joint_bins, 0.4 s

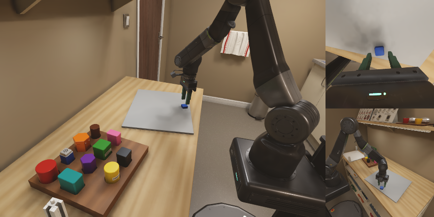R joints 39 44 90 0 47 -67, 400 -356 57, 0 0 -100, 47 -88 0, 48. Torso joints 499. Camera 384 537 497, 13 -86 -50, -98 -20 8

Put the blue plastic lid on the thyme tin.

128 134 129 128 122 128 112 128
